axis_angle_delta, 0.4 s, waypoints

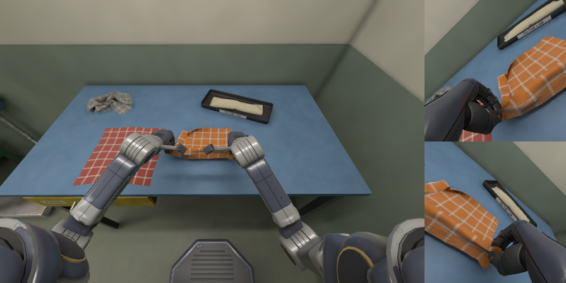R 477 -77 924, 11 0 -99, 99 -1 11, 0, tips 17 44 122, 20 58 125, 4 55 124, -12 52 122, -27 54 109. L 482 168 928, 11 0 -99, -99 5 -11, 0, tips 16 -43 122, 21 -58 125, 4 -58 124, -12 -54 122, -27 -56 109. Base. Head 0 52. Camera 108 1 1462, 61 0 -79, 0 -100 0

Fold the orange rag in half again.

right position: 1.5 -0.5 3.8; rotation: -0.04 -0.86 0.50 1.8; gripper: 0.0; thumb: 0.0 0.8 -0.4; index: 0.0 -0.9 -0.3; middle: 0.0 -0.1 0.0; ring: 0.0 0.0 0.0; little: 0.0 0.0 0.0
left position: 1.2 -0.5 4.3; rotation: -0.04 -1.00 0.02 1.4; thumb: 0.0 -0.8 -0.4; index: 0.0 0.8 -0.2; middle: 0.1 0.4 -0.1; ring: 0.0 0.1 0.0; little: 0.0 0.0 0.0
base: 0.0 0.0 0.0
